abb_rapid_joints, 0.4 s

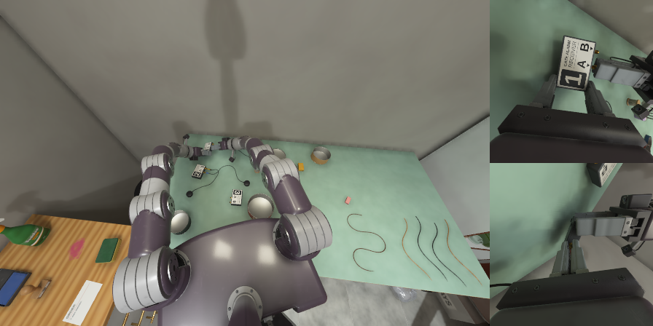R joints -2 87 23 23 87 49 -76, 681 -3 64, 44 77 -47, -41 63 65, 8. L joints 0 93 -7 48 62 44 112, 665 55 39, 29 -62 -73, -44 -77 47, 54. Torso joints 878. Base. Camera 14 -18 844, 54 -15 -83, -26 -97 0
T_ROB_R: MoveAbsJ [-1.6,86.6,22.9,22.8,87.2,49.1,-75.7], vmax, fine, tool0;
T_ROB_R: g_MoveTo 7.5;
T_ROB_L: MoveAbsJ [0.4,93.3,-6.8,47.8,62.3,44.2,112.3], vmax, fine, tool0;
T_ROB_L: g_MoveTo 54.3;
Set_torso [877.7];
Set_base [0.0,0.0,0.0];

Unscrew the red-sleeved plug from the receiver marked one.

T_ROB_R: MoveAbsJ [-1.6,86.8,21.4,24.6,87.6,49.1,-69.6], vmax, fine, tool0;
T_ROB_R: g_MoveTo 22.5;
T_ROB_L: MoveAbsJ [0.4,93.2,-6.7,47.9,62.7,44.3,111.9], vmax, fine, tool0;
T_ROB_L: g_MoveTo 44.4;
